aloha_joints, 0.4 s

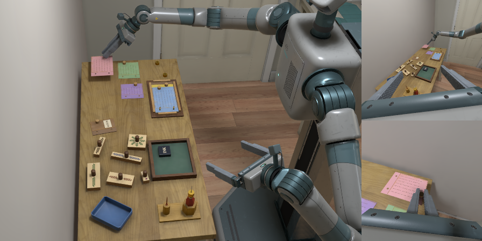R joints 39 54 -29 72 -113 52 -11, 776 -563 67, 68 12 -72, 18 -98 0, 15. L joints -8 53 44 133 -65 79 -23, 409 338 328, 45 -79 -40, -86 -52 5, 128. Torso joints 755. Base. Camera 719 1203 1319, -13 -71 -69, -99 13 6
[-0.142, 0.925, 0.771, 2.322, -1.126, 1.386, -0.400, 1.00, 0.682, 0.940, -0.514, 1.260, -1.979, 0.901, -0.191, 0.12, 0.755, 0.000, 0.000, 0.000]

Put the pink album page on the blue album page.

[-0.142, 0.925, 0.770, 2.321, -1.127, 1.386, -0.401, 1.00, 0.475, 1.093, -0.473, 1.724, -2.129, 0.925, 0.211, 0.07, 0.755, 0.000, 0.000, 0.000]
